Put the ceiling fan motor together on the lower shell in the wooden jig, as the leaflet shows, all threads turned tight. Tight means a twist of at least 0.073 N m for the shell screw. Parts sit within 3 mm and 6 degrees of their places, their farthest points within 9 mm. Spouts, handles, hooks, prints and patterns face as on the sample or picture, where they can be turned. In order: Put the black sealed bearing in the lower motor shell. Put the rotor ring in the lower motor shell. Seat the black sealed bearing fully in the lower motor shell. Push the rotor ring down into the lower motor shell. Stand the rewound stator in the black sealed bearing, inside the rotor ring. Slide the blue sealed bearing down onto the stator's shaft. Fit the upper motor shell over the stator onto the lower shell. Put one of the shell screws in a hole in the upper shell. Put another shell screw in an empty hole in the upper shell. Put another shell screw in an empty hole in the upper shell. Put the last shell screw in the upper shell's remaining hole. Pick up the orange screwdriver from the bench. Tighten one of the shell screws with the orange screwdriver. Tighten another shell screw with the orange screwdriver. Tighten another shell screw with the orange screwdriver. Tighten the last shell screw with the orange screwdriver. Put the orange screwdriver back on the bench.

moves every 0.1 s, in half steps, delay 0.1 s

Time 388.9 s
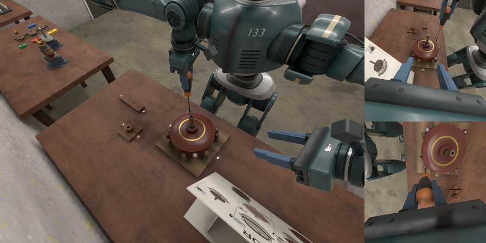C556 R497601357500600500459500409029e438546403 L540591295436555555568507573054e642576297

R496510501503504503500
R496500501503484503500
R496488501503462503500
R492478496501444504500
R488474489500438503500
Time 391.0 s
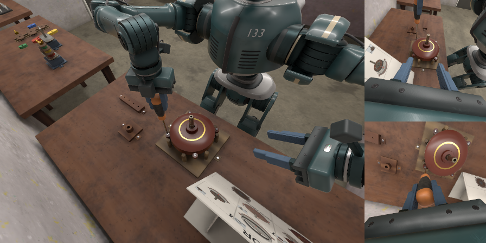C556 R476598331500600499598500482029e437559393 L540591295436555555568507573054e642576297

hold
R500500503
R501502504500498500500
R500508503500480500500
R500512500500474500500
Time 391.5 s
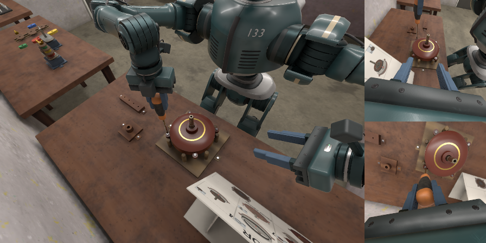C556 R476599331500600499599500487029e436559393 L540591295436555555568507573054e642576297

R500510500500522500500
R498508501500582500500
R498508501500616500500e502482506
R498508501500626500500e503478507
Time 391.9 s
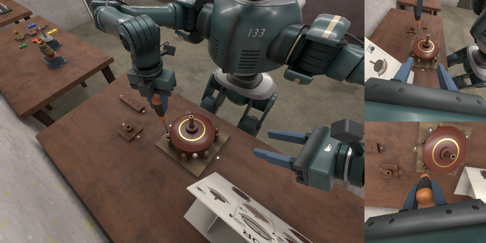C556 R476599332499600499585500447029e437558394 L540591295436555555568507573054e642576297

R498508501500626500500e505480503
R497508503500624500500e504482505
R497508503500624500500e505480503
R497508503503626500500e507478505
